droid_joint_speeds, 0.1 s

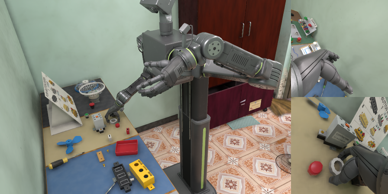R joints -23 31 -19 115 -16 -65 69, 336 -270 12, 0 0 -100, 87 -50 0, 59, tips 13 4 104, 20 75 106, 6 76 105, -9 33 55, -18 32 50. L joints 93 124 -56 125 -71 52 -78, 354 437 615, 73 -65 -22, -57 -75 34, 81, tips 13 10 103, 18 -89 104, 3 -89 105, -11 -90 102, -24 -88 86. Torso joints 853. Base. Camera 572 1008 891, -31 -81 -49, -91 40 -9

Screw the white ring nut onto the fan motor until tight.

[0.00, 0.00, 0.00, 0.00, 0.00, 0.00, 0.00, 0.38, 0.000, 0.000, 0.000, 0.000, 0.000, 0.000, 0.000, 0.000, 0.000, 0.000, 0.000, 0.000, 0.000, 0.000, 0.000, 0.00, 0.00, 0.00, 0.00, 0.00, 0.00, 0.00, 0.00, 0.000, 0.000, 0.000, 0.000, 0.000, 0.000, 0.000, 0.000, 0.000, 0.000, 0.000, 0.000, 0.000, 0.000, 0.000, 0.000, 0.000, 0.000, 0.00]
